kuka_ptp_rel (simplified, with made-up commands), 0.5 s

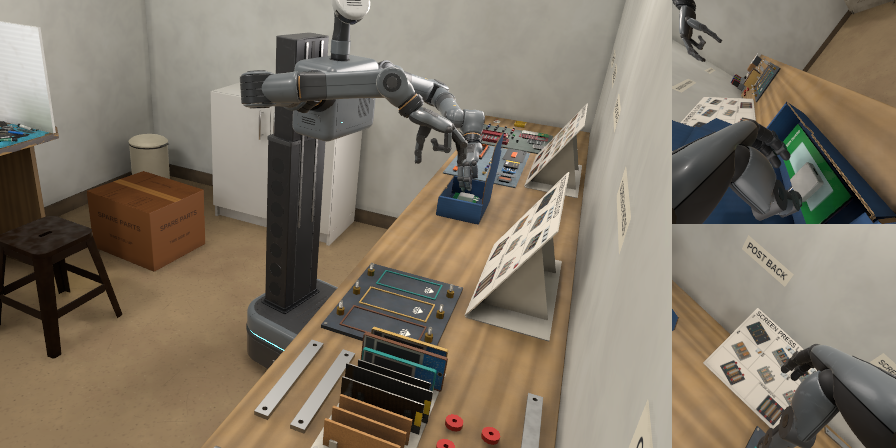R joints 48 97 -34 113 92 -51 16, 606 -327 1130, 17 6 -98, 92 34 18, 87, tips 17 -5 123, 28 98 124, 6 99 125, -13 40 67. L joints 25 73 -37 129 73 -49 -27, 504 158 897, 26 4 -96, -24 97 -2, 43, tips 16 -16 124, 26 -76 125, 6 -76 125, -13 -42 59. Torso joints 632. Base. Camera 1178 -1592 1574, -51 75 -43, 80 59 7

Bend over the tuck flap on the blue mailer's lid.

R: GRIP(87.7)
L: PTP_REL {A1 6.27, A2 6.95, A3 11.53, A4 5.57, A5 14.51, A6 -7.93, A7 4.32}
L: GRIP(42.3)
L: SET_ring({ring_x 0.3, ring_y 1.0, ring_z 4.2})
